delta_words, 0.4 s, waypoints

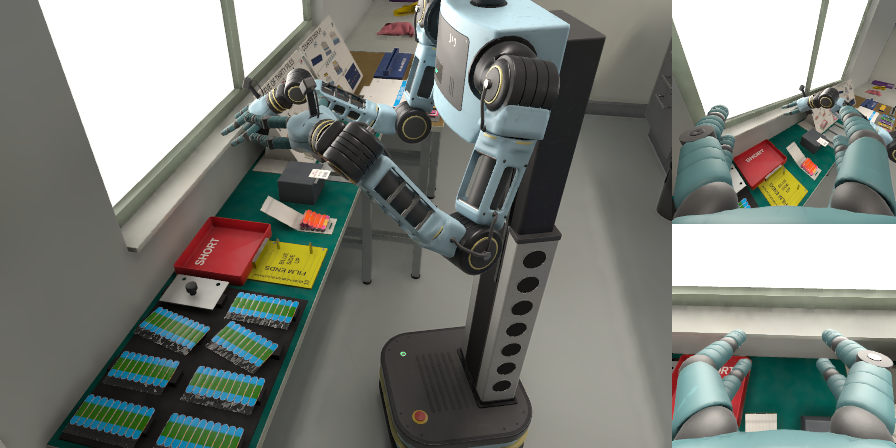R -285 619 1257, -80 58 17, 20 0 98, 78, tips 19 -47 131, 19 47 131, -19 46 132, -19 -47 131. L -100 395 847, -51 12 85, 85 -7 52, 112, tips 19 66 131, 19 -66 131, -19 -66 131, -19 66 131. Base. Camera 1675, -2 60 80, 100 3 0

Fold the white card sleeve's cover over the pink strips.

R right 6 down 14 near 6 tipaway 3 ccw 7 tipright 4 close 23t500511500i500488500m500489499r500511500 L left 1 tipaway 0 B500500500
